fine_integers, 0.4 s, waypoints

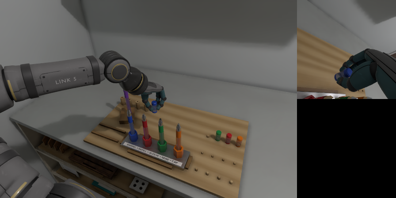R 440 18 971, 1 -1 -100, 87 -50 1, 9, tips 13 28 104, 20 51 105, 4 49 105. Base. Camera 23 -215 1354, 69 42 -59, 46 -89 -9
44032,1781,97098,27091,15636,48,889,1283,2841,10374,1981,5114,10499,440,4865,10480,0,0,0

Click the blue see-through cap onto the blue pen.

40332,8721,99750,26984,15506,184,0,1386,4201,9896,1871,4342,10250,443,4271,10196,-5,-1,-1
